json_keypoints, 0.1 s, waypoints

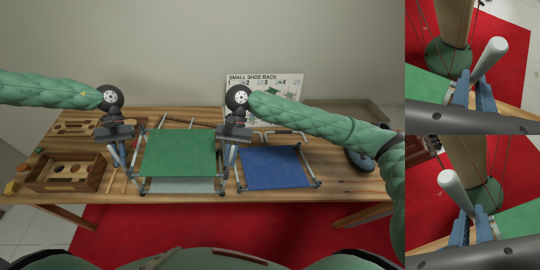R 429 -89 1060, -69 13 -71, 17 98 1, 10. L 430 273 1059, -70 -12 -70, -17 98 0, 10. Base. Head 0 50. Camera 136 1 1560, 63 0 -77, 0 -100 0
{"right": {"points": [512.4, -103.7, 1145.4, 426.7, -103.5, 1060.1, 432.0, -73.5, 1060.2]}, "left": {"points": [513.6, 287.4, 1144.0, 427.1, 287.6, 1059.4, 432.4, 257.6, 1059.4]}, "base": [0.0, 0.0, 0.000], "head": [0.000, 0.879]}

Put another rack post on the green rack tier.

{"right": {"points": [513.9, -103.2, 1137.8, 428.5, -98.7, 1053.0, 432.1, -79.0, 1052.8]}, "left": {"points": [514.2, 286.7, 1136.9, 428.6, 281.6, 1052.4, 432.0, 261.9, 1052.5]}, "base": [0.3, 0.1, 0.000], "head": [-0.017, 0.874]}
